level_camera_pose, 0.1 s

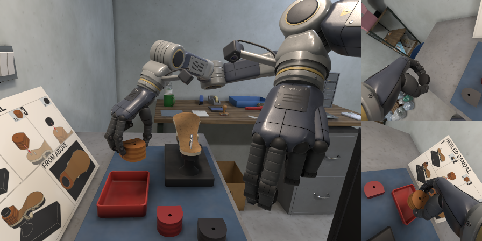R -106 231 508, 1 100 1, -75 1 -66, 50, tips 15 13 124, 24 77 125, 6 78 125, -10 42 56, -22 42 51. L 117 173 262, 0 100 0, 48 0 88, 31, tips 15 -24 124, 24 -69 125, 7 -70 125, -10 -43 56, -22 -42 51. Base. Camera 1252, 1 31 95, 100 -4 0
R474558377501600501425501434050t500500500i500500500m500500500r500500500l500500500 L529543316500600500548500588031t500500500i500500500m500500500r500500500l500500500 B500500500

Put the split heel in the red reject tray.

R470566375500600500434500425035t501522496i499488498m500488497r500500501l501499501 L529543316500600500548500588016t501491498i499505499m500504499
